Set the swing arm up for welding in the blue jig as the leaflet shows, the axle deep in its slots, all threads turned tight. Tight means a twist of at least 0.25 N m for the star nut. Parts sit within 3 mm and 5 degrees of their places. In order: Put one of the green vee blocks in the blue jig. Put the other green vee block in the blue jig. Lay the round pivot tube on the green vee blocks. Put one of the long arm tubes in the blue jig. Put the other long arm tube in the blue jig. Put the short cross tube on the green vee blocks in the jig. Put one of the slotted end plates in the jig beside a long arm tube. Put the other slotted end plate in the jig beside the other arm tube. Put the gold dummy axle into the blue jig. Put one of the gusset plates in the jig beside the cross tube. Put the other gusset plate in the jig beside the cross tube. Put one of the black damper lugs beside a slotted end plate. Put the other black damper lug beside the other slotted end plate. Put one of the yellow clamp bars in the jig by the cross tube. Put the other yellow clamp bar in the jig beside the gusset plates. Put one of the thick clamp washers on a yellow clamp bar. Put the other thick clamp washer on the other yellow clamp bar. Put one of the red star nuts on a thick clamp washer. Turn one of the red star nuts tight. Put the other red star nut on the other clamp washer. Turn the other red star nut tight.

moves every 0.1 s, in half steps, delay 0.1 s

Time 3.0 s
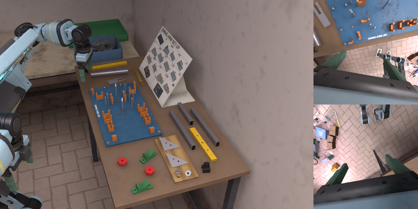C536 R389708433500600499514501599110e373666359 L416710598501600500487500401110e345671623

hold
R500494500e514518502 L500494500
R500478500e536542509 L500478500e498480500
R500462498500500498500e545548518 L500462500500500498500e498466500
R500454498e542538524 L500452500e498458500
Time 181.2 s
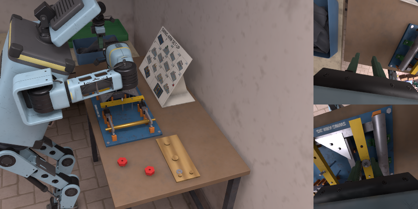C536 R449739613501600498469502595036e469676540 L423714684500600500532500405036e353680711

R500498500
R500486500
R501468498
R502438492500502500500
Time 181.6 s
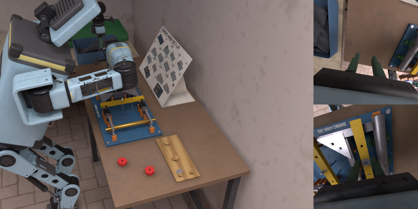C536 R449734613501600498469502595036e469674540 L423714684500600500532500405036e353680711

R511420480500506500500
R529428448500514500500
R550450415500524500504
R563474396500528500500
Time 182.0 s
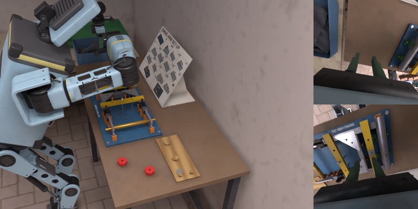C536 R456720600501600498482502598040e472667528 L423714684500600500532500405036e353680711

R565492391500530500500e519490382
R565500391498532499500
R565498391498532499500
R565498391500532500500
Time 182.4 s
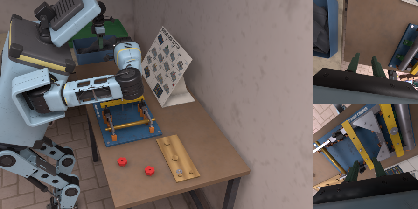C536 R470720576501600498505502600040e474666503 L423714684500600500532500405036e353680711

R565500389500532500500
R565500389500530500500
R565498391498530499500e473506401
R565498391498532499500e467500407
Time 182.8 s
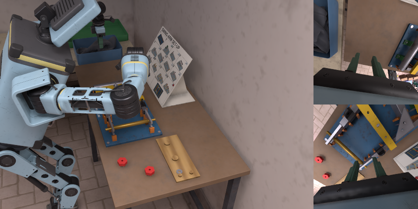C536 R482720555501600498525501597040e470669479 L423714684500600500532500405036e353680711

R565498391500532500500e463504412
R565498391500530500500e463508425
R565498389500532500500e463508431
R565498391500532500500
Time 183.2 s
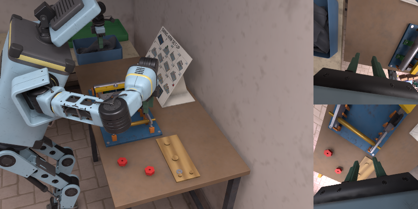C536 R496719531500600499547501588040e462670462 L423714684500600500532500405036e353680711

R565498391498532499500
R565498391498530499500
R565498391500530500500
R565498391501532498500
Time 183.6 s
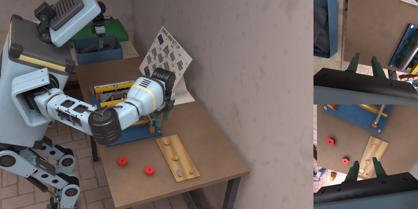C536 R511719504499600499569501573040e456672453 L423714684500600500532500405036e353680711

R565502391499532497500e487500483
R560524398498528499500e492502491
R553550412500524500500
R539582439500518500500
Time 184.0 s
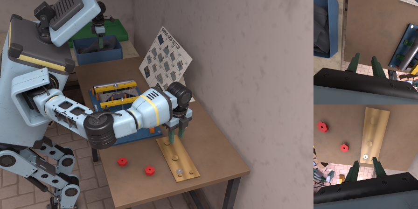C536 R523726483499600499582501558040e453674451 L423714684500600500532500405036e353680711

R523598467498510499500
R510584489498504499500
R503554497
R500528500501500498500
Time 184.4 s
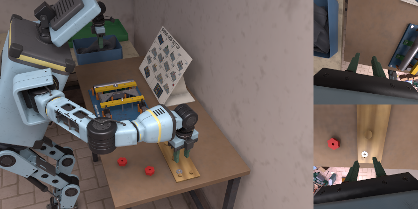C536 R525740480499600498583502555040e454679451 L423714684500600500532500405036e353680711

R499512502
R499504502
hold
hold
hold
